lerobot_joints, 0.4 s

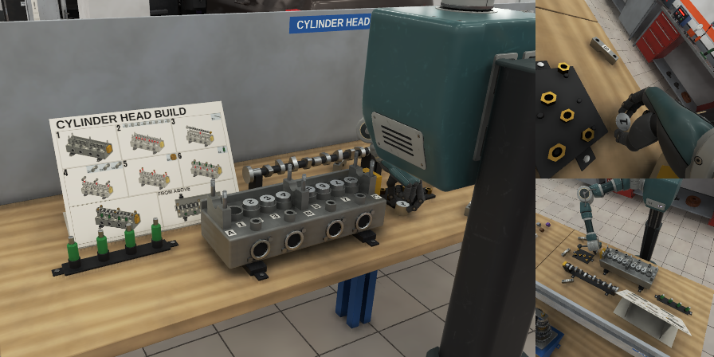R joints 78 46 -121 84 -89 86 9, 416 -313 28, 1 1 -100, -86 -51 -1, 28, tips 15 26 124, 24 69 125, 6 68 125, -10 40 64, -21 40 57. Torso joints 846. Base. Camera -462 587 640, 79 -44 -42, -48 -88 3
{"j1.pos": 77.8, "j2.pos": 45.6, "j3.pos": -121.1, "j4.pos": 84.0, "j5.pos": -88.9, "j6.pos": 85.6, "j7.pos": 9.3, "grip.pos": 29, "thumb_x.pos": 15.0, "thumb_y.pos": 25.8, "thumb_z.pos": 123.5, "index_x.pos": 23.7, "index_y.pos": 68.7, "index_z.pos": 125.4, "middle_x.pos": 5.9, "middle_y.pos": 68.4, "middle_z.pos": 124.7, "ring_x.pos": -10.3, "ring_y.pos": 40.5, "ring_z.pos": 63.6, "little_x.pos": -21.4, "little_y.pos": 39.6, "little_z.pos": 57.3, "t1.pos": 846.4, "forward.pos": 0.0, "left.pos": 0.0, "turn_left.pos": 0.0}

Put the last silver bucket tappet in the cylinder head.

{"j1.pos": 78.2, "j2.pos": 45.8, "j3.pos": -121.0, "j4.pos": 84.4, "j5.pos": -88.9, "j6.pos": 85.9, "j7.pos": 9.4, "grip.pos": 13, "thumb_x.pos": 17.7, "thumb_y.pos": 48.5, "thumb_z.pos": 116.5, "index_x.pos": 22.5, "index_y.pos": 54.4, "index_z.pos": 121.4, "middle_x.pos": 5.9, "middle_y.pos": 55.8, "middle_z.pos": 120.7, "ring_x.pos": -10.2, "ring_y.pos": 40.4, "ring_z.pos": 59.5, "little_x.pos": -20.6, "little_y.pos": 40.1, "little_z.pos": 54.6, "t1.pos": 846.4, "forward.pos": 0.0, "left.pos": 0.0, "turn_left.pos": 0.0}
